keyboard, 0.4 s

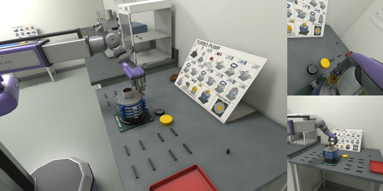R -57 360 629, -1 100 1, 72 1 -70, 15, tips 14 32 121, 25 63 123, 5 61 121, -8 30 74, -17 31 65. Base. Camera 516, -6 54 84, 99 11 0

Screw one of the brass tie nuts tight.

> e47 x13 thumb -6 -33 17 index 3 20 7 middle 0 13 6 ring 1 1 2 little -1 -1 1
